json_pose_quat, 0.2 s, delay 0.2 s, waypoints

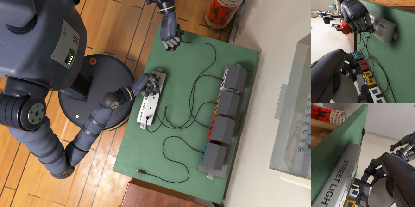R 420 -1 54, 88 6 -46, -3 100 7, 0, tips 17 35 106, 19 57 108, 6 45 64, -10 43 57, -22 42 52. L 463 174 132, 72 -17 -67, 23 97 0, 12, tips 17 -28 106, 17 -66 108, 6 -43 74, -10 -40 66, -21 -39 59. Base. Camera 456 -214 1062, -3 14 -99, 97 23 0
{"right": {"position": [0.420, -0.001, 0.054], "rotation": [0.517, 0.005, 0.855, 0.040], "gripper": 0.000, "thumb": [0.017, 0.035, 0.106], "index": [0.019, 0.057, 0.108], "middle": [0.006, 0.045, 0.064], "ring": [-0.010, 0.043, 0.057], "little": [-0.022, 0.042, 0.052]}, "left": {"position": [0.463, 0.174, 0.132], "rotation": [0.404, 0.103, 0.908, -0.048], "gripper": 0.012, "thumb": [0.017, -0.028, 0.106], "index": [0.017, -0.066, 0.108], "middle": [0.006, -0.043, 0.074], "ring": [-0.010, -0.040, 0.066], "little": [-0.021, -0.039, 0.059]}, "base": [0.000, 0.000, 0.000]}

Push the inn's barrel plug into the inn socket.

{"right": {"position": [0.420, -0.003, 0.044], "rotation": [0.515, 0.004, 0.856, 0.039], "thumb": [0.020, 0.056, 0.092], "index": [0.022, 0.037, 0.094], "middle": [0.006, 0.046, 0.063], "ring": [-0.010, 0.043, 0.056], "little": [-0.022, 0.042, 0.051]}, "left": {"position": [0.464, 0.174, 0.132], "rotation": [0.405, 0.102, 0.907, -0.049], "thumb": [0.017, -0.027, 0.106], "index": [0.017, -0.067, 0.108], "middle": [0.006, -0.044, 0.074]}, "base": [0.000, 0.000, 0.001]}
